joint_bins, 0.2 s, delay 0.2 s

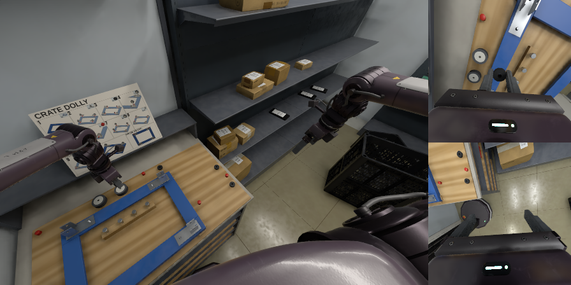R joints 7 105 -20 96 -67 23 85, 401 -514 314, 12 17 -98, 22 -97 -14, 110. L joints 86 32 -110 64 -69 6 -112, 583 249 174, 0 0 -100, -83 -56 0, 28. Torso joints 921. Base. Camera 131 -29 792, 63 -23 -74, -34 -94 0

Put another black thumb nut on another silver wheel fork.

159 104 90 126 132 118 95 255 127 128 128 127 129 128 128 0 129 128 128 128
